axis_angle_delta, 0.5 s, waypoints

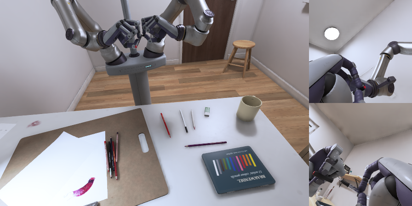R 587 -6 358, 51 74 -44, 34 30 89, 0, tips 17 41 113, 24 59 114, 5 32 78, -11 28 71. L 503 9 351, -11 -91 -40, 2 40 -92, 0, tips 17 -41 113, 24 -58 114, 5 -32 78, -11 -28 70. Camera 1182 -85 542, -75 13 -64, 24 97 -9

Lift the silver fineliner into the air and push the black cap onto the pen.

right position: 0.0 0.0 0.0; gripper: 0.1; thumb: 0.1 0.7 -0.5; index: 0.0 -0.6 -0.4; middle: 0.0 0.0 0.1; ring: 0.0 0.0 0.0
left position: -0.1 -0.3 0.8; rotation: 0.26 0.71 0.66 6.8; thumb: 0.1 -0.7 -0.5; index: 0.0 0.5 -0.3; middle: 0.0 0.0 0.1; ring: 0.0 0.0 0.1
